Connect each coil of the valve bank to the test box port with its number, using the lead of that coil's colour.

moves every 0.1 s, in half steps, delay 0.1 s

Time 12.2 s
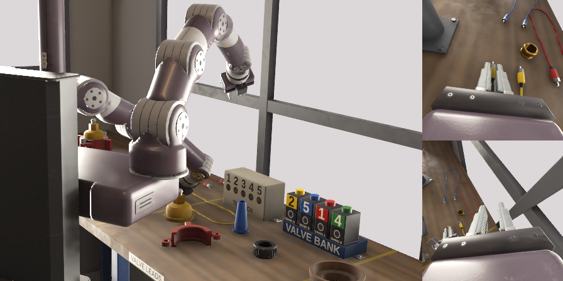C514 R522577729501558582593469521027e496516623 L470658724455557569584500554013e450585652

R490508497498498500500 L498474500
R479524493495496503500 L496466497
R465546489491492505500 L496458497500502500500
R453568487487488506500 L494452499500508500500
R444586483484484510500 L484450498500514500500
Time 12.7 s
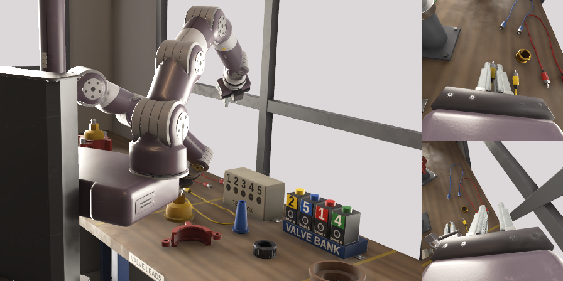C514 R517584728496562579593472526027e496517624 L470650725457557570585500553013e450577652

R436600480482482511500 L468452497500516500500
R432604480480480511500 L456458495500518500500
R430608479480480513500 L451466493500518500500
R436606480480480513500 L451476493500516502500
R440608481480480511500 L455482493500514502500
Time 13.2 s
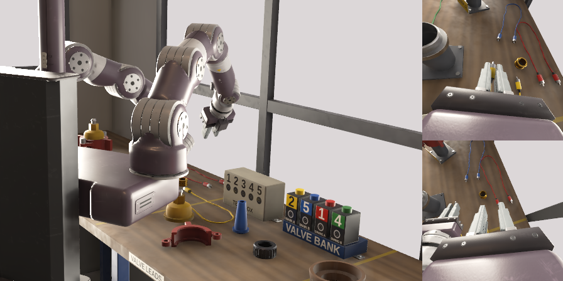C514 R500612724476572565589489545027e496527632 L461639724469557576593499538013e443557651

R454604485484484510500 L460486494500512500500
R471592490491490507500 L466488495500510500500
R487574492495494503500 L473490494500508500500
R495552495 L479492495500506500500
R499534496 L486494496
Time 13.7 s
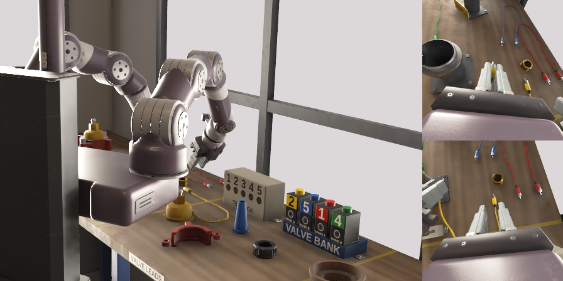C514 R492636722465577553583500555027e496545640 L452637723477557579596500528013e435548650

R500514498 L492496497
hold
hold
hold
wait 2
R493510505
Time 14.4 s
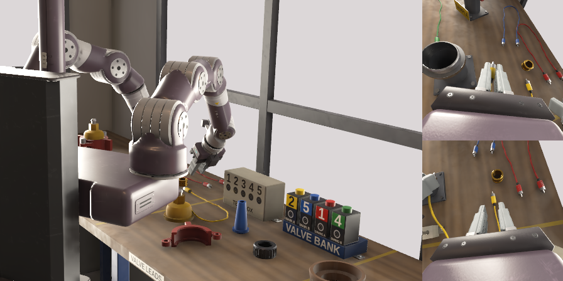C514 R492639722465577554584500555027e496549641 L451636723478557579596500527013e433547650

R488526512
R483540522
R480548525
R482548526
R482544524
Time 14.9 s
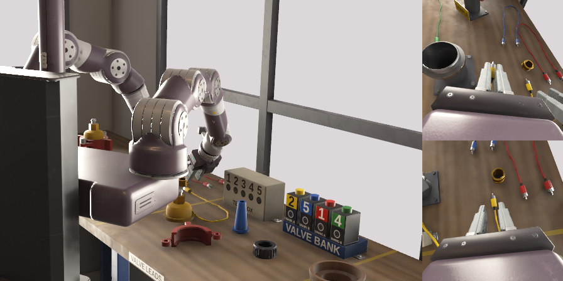C514 R489648726465577553583500555027e495558644 L451636723478557579596500527013e433547650

R483536520
R485530516
R490522513
R493514507
R495506503
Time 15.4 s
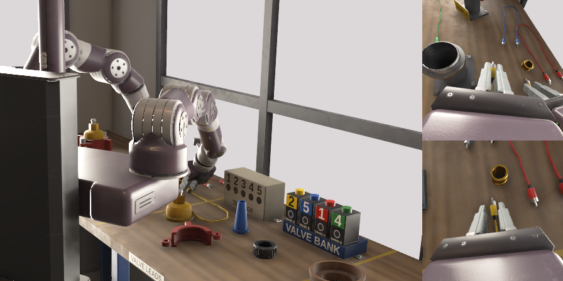C514 R485658732465577553583500555027e492573646 L451636723478557579596500527013e433547649

R498500500
hold
hold
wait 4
R498498498500500500473
hold
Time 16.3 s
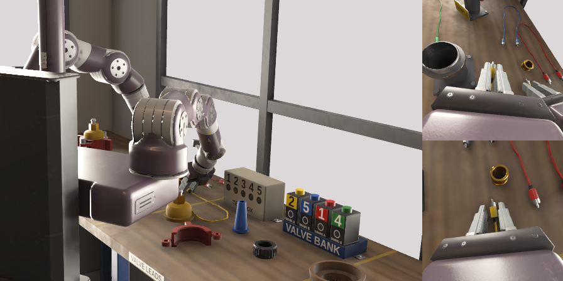C514 R485659732465577553584500555027e492574646 L451636723478557579596500527013e433547650

hold
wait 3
R505490493 L503494496
R514476486 L509490491
R526458476 L517486484
R538442463500502500500 L522482477
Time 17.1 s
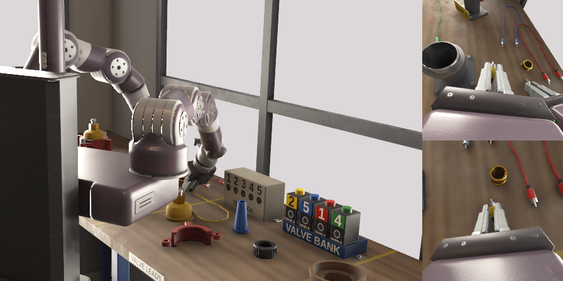C514 R486657731465577554584500555013e493571646 L452635722478557579596500527013e434546649

R549428455500510500500 L528476472500506500500
R556418452500520502500 L535472469500512500500
R562412449498528502500 L542470466500518500500
R567410445498534500500 L548468463500524500500
R568414439498534500500 L552464461500528500500
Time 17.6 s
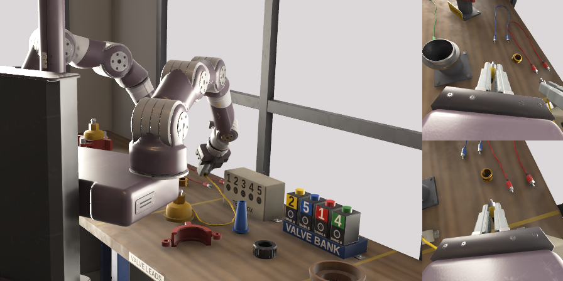C514 R499638721472576559590500543013e499546639 L460629715484557580598500520013e435541643

R568420435498534500500 L551460459500528500500
R569426432498534500500 L546456460500526500500
R572432428498534500500 L542450464500526500500
R572438422498534500500 L531442470500528500500
R573446418500534500500 L515436478500528500500
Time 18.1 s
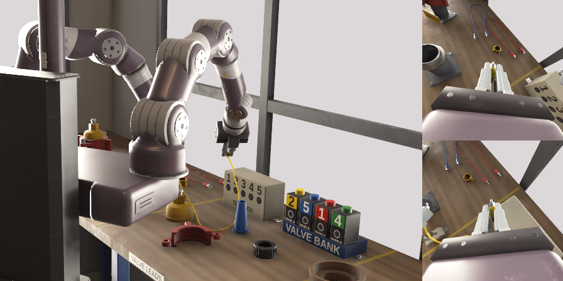C514 R518617703492576564599500513013e501523623 L473618704504557582600500495013e433532635

R571450416500534500500 L498434490500526500500
R572454412498534500500 L482438501500524500500
R572458412498534500500 L473446508500522500500
R572460412498534500500 L472454512500520500500
R567462419498532500500 L474462508500518500500
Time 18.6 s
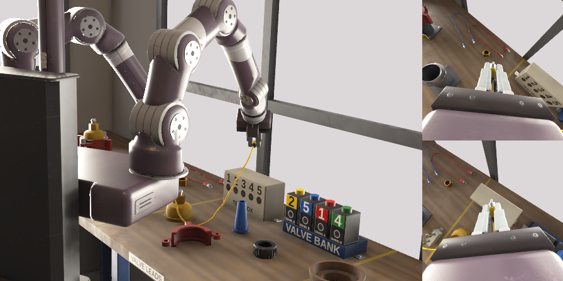C514 R537604680512576564598500482013e501510605 L473602702524557579596500471013e419519630

R559466430498528500500e500484476 L479466507500514500500e468472495
R547472442500522500500 L483472506500512502500e480474499
R535478457500516500500e498492484 L487478506500510500500e484480500
R520486473498510500500 L490486502500506500500
R508492487
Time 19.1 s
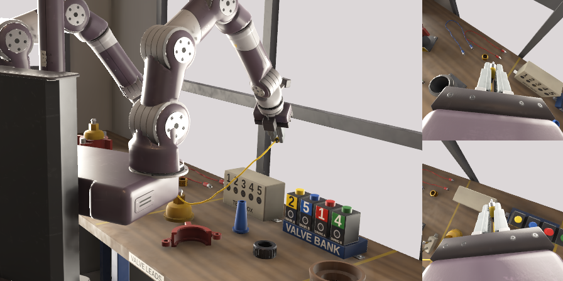C514 R551596663525577559592501460013e501503594 L468594705534557575591501458013e410513629

R501498496500502500500
hold
hold
R498492498 L496494497
R496480497e504480503 L496482497
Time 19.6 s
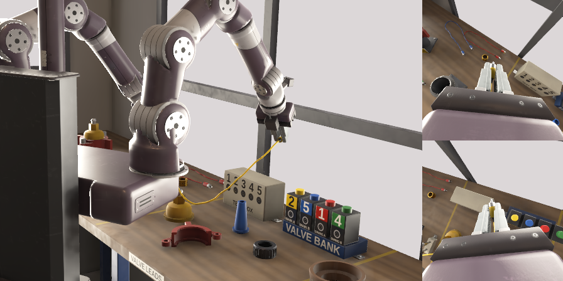C514 R552596662526577558591501458013e501503594 L467594705535557574590501457013e410512629

R496466497 L498466498
R498454500e500456500 L498454498e498460498
R498450500e500452500 L498450498e498454498
R498448500e502450502 L498448500e500450500
R498456498e502456502 L498456500e502456502
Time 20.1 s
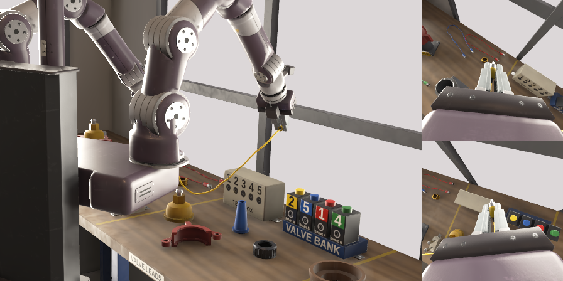C514 R552586662526577558591501458013e500493594 L467584705535557574590501457013e409504628

R498464498e504462503 L498466500e504462503
R498478498e504476503 L498480498e504476503
hold
hold
hold
